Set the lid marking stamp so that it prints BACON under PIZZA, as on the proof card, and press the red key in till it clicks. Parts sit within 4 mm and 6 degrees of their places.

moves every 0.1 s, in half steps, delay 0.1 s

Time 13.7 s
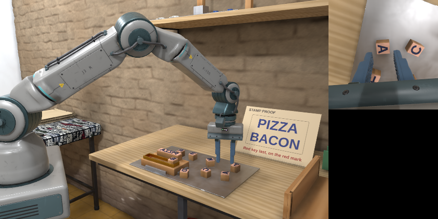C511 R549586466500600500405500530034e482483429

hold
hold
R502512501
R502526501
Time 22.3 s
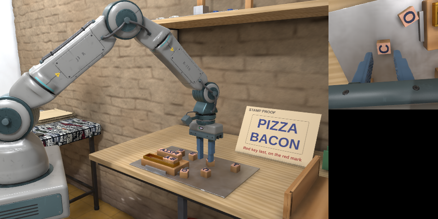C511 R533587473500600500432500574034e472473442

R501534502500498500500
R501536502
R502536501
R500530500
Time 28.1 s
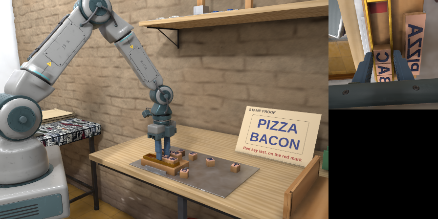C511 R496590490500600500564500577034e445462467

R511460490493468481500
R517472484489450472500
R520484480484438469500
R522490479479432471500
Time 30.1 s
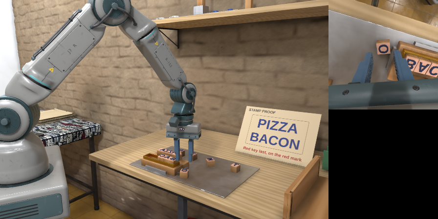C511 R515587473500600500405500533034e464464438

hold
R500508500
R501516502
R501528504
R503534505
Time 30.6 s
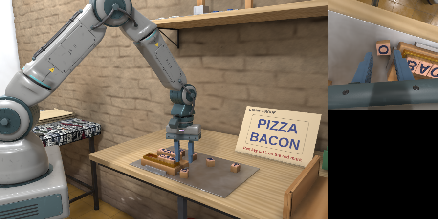C511 R515589473500600500405500533034e465465439

R504536501
R502534501
R500526500
R498518499
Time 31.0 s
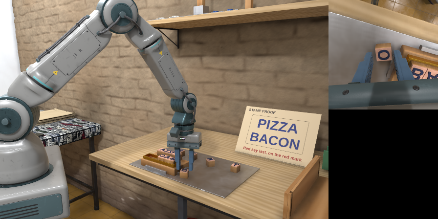C511 R515596474500600500406500533034e469469441

R500508500
hold
hold
hold
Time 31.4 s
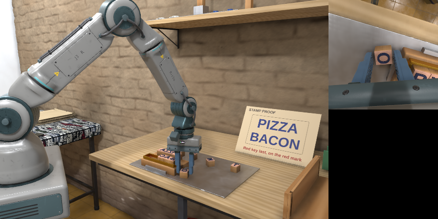C511 R515598474500600500406500533034e470471442

R500500500500500500466
hold
hold
hold
R500494500
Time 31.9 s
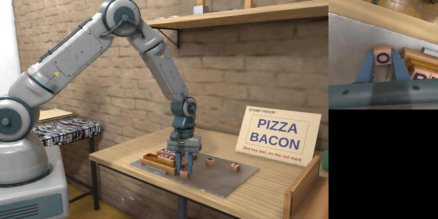C511 R515599474500600500406500533027e470471442

R498482499
R498464499500498500500
R498442501
R492436506502490494500
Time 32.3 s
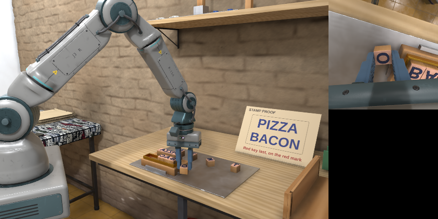C511 R515593474500600500405500532027e468468441

R479446515504474486500
R466462526503456480500
R455478536503442474500
R450488540503434474500
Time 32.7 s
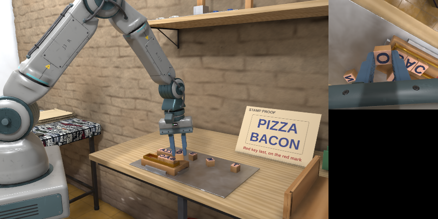C511 R510583478512599503401512509027e459459439

R447494544502430478500
R446496546498426485500
R444498547496422493500
R449500544494428498500
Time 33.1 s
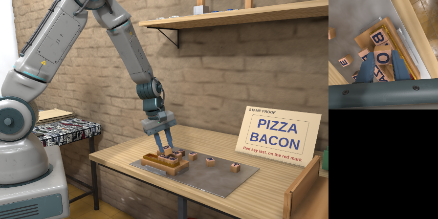C511 R498581487523597513413526457027e449454441

R459506537493440504500
R472510526492458508500
R486512515496478507500
R495508505499492504500
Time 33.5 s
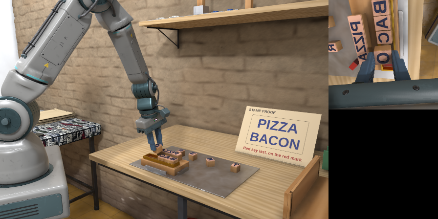C511 R490582494514598516436521426027e453455439

hold
R500500500
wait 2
R498510499
R498518499
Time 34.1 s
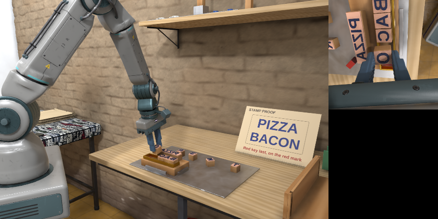C511 R490583495513598516437521425027e455456438

R500520500
R500516500
R501516498
R501516496495500503500
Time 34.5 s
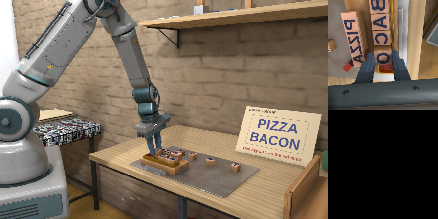C511 R490587495513598516437521425027e456458441

R505514497487500509500
R506512500479500515500
R504512501479500517500
R502510501484502512500
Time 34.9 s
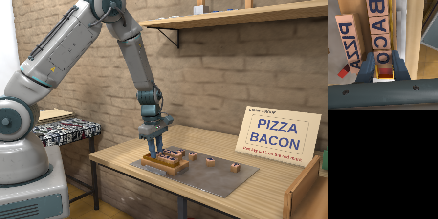C511 R490590494507600507436510424027e461462442

R502506501492500506500
hold
hold
R500502500500500500510
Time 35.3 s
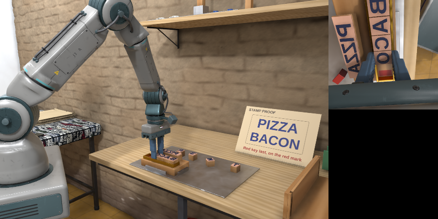C511 R491591495500600500436500423027e464466443

R500502500500500500507
hold
hold
R500498500
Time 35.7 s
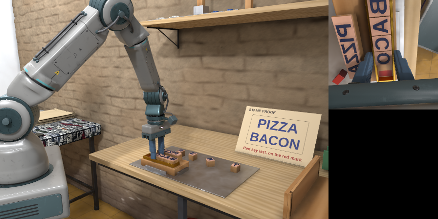C511 R491591495500600500436500423034e465466443

R500490500
R502478501
R508464500500504492500
R518456501499508479500
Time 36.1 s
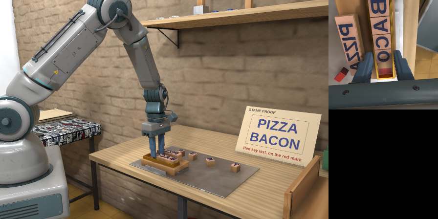C511 R491588495501600500436501424034e464465443

R535462501498514460500
R555472502499520444500
R571478507502526438500e426486582
R583480506505530443500e447506581
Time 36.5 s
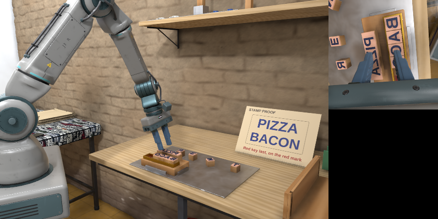C511 R500582495532595497430521432034e451457450

R594488505508532461500
R596494505512534480500
R597504501513534506500
R594512498516534527500
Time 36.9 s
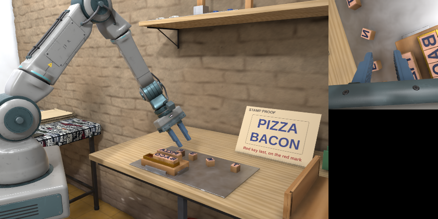C511 R519580496551586491422541452034e447460462

R585518498517532544500
R572520501518528555500
R555522502516520554500
R537524502513514543500
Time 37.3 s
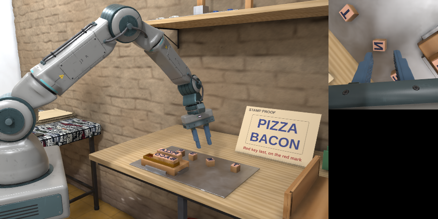C511 R537583496517598495404515476034e470474450

R520522503508508525500
R508516502503504511500
hold
hold
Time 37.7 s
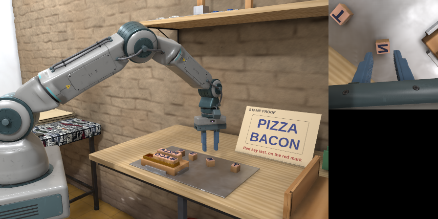C511 R541587496500600500402500481034e481488446

hold
R500512500
R501526502
R501540502
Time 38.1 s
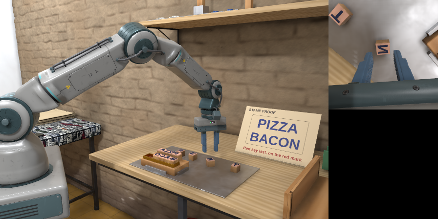C511 R541589497500600500402500481034e481489447

R499544502
R500536500
R500526500
R500514500
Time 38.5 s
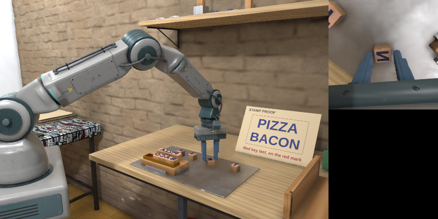C511 R541597497500600500402500481034e483493448

hold
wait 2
R500500500500500500466
hold
hold
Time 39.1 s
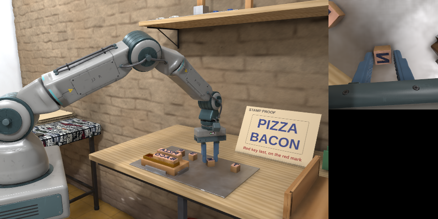C511 R541598497500600500402500481034e483494448

hold
hold
hold
R500492500
R500480500
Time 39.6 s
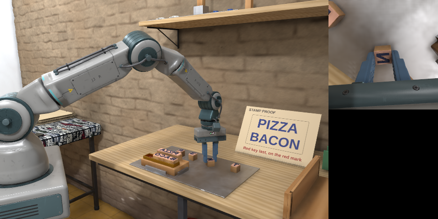C511 R541598497500600500402500481027e483494448

R500464500
R498446499501498498500
R485438500500494492500e475448485
R467444501499490481500
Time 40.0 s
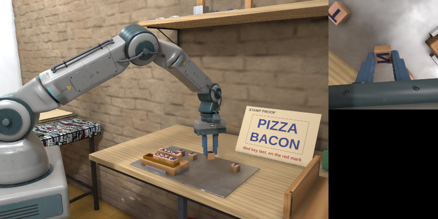C511 R540589497502600500402501480027e481489447

R446458502498482468500
R427474503496474460500
R414484504498470462500
R408488504498466468500
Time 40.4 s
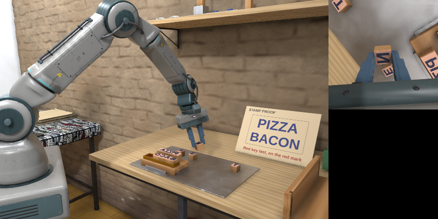C511 R527581497526597500409525465027e468471447

R404492503498466477500
R402494503500466485500
R400498502502464501500
R396504501500464516500
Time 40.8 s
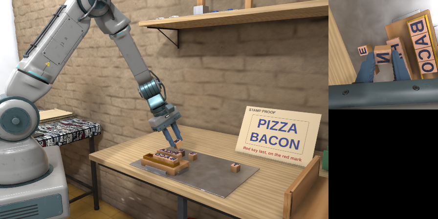C511 R507580498540591509426538444027e448457454

R404510501499466527500
R419514501497470532500
R441514503499478529500
R468512502499488518500
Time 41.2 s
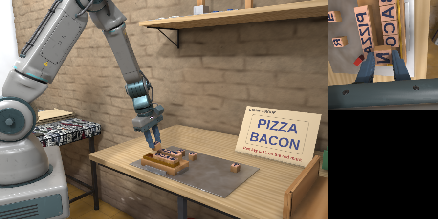C511 R486582499518597516436524427027e450455442

R487508503499496510500
hold
hold
hold
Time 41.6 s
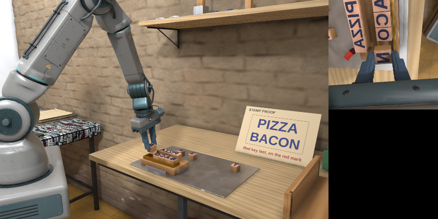C511 R485583499513598516437521425027e453456440

R500500500
R500506500500498500500
R499516498
R499522498
R500520500
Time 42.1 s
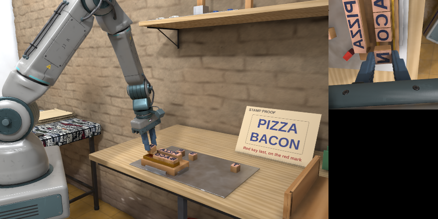C511 R485584499513598516437521425027e454457441

R501516498
R501514498498500501500
R503516497492500506500
R504514499482500514500
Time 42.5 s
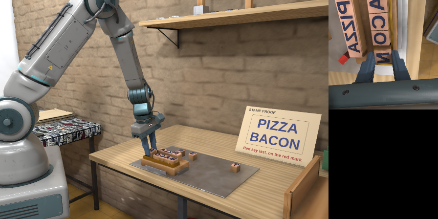C511 R485588498513598515437520425027e456459443

R504514499479500517500
R504514501482500514500
R502508501489500510500
hold
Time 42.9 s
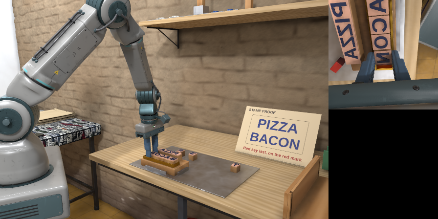C511 R485591499502600502436503423027e463465444

hold
R500506500500500500510
R500506500499500502507
R502500501
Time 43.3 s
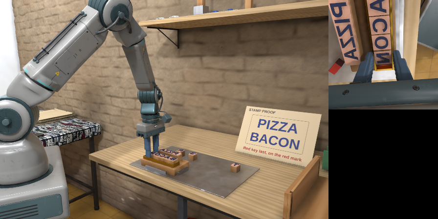C511 R485591499500600500436500423037e464466445

R500488500
R499474502501500498500
R502458507506496491500
R507450514513488483500
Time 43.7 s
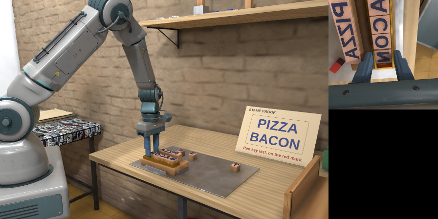C511 R486589499500600500436500423034e463465444

R513458528522476471500
R519472546529462462500
R523486562519450468500
R526496571501444480500
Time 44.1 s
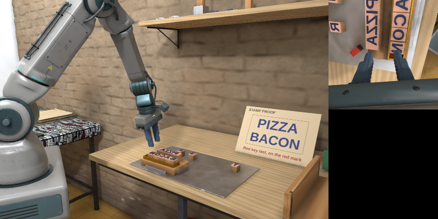C511 R488581505519597517453524415034e453457443

R533510571482444499500
R531516562466450518500
R522522547462462527500
R512528532469472525500
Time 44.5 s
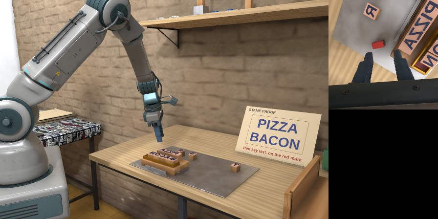C511 R494581519514598514491516402034e465468446

R504526518481486516500
R501518504492496506500
R500508500
R500502500
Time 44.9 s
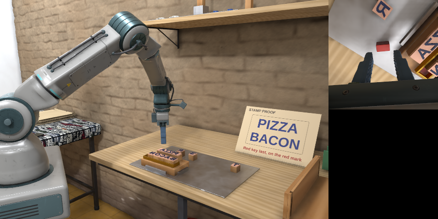C511 R496586524500600500503500400034e474481453

hold
hold
R498498499500508500500e503500497
R496498499500518500500
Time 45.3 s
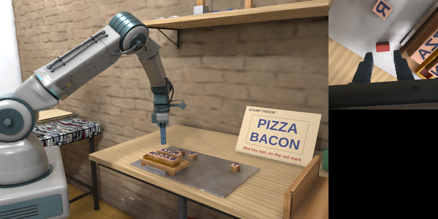C511 R496587524500600500502500400034e474481453

R494500500500526500500
R493500502502530499500
R496502501501524498500
R498504499500514500500
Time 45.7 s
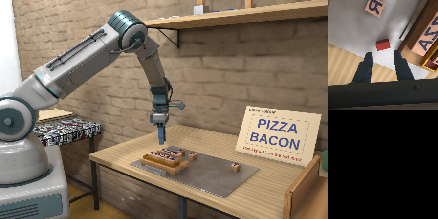C511 R495587524500600500483500401034e473480453

hold
hold
hold
R498500499500488500500
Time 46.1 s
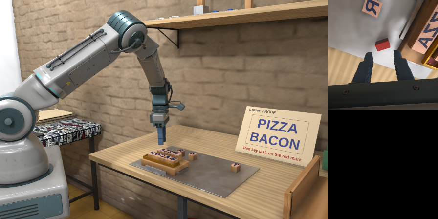C511 R495587524500600500479500402034e473480454

R498502499500476500500
R498506499500468500500
R498512499500468500500
R499524498500478500500
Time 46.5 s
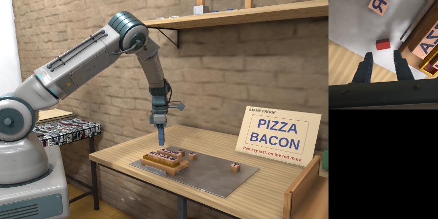C511 R494588524500600500497500400034e474481453

R501532498
R500536500
R500532500500500500500
R500526500
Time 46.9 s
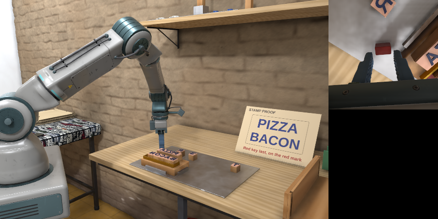C511 R494595524500600500504500400034e476484454

R500518500
hold
hold
R500500500
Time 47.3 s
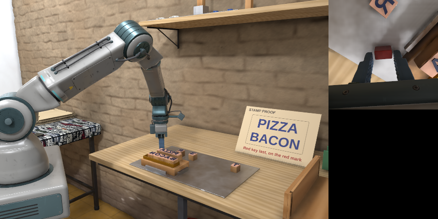C511 R494598524500600500504500400034e476486456

hold
R500500500500500500466
hold
hold
hold
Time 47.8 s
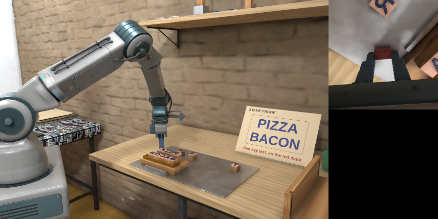C511 R494598524500600500504500400027e476487456

R500498500
R500488500
R500474500
R499450498501502498500
R495434495503504495500
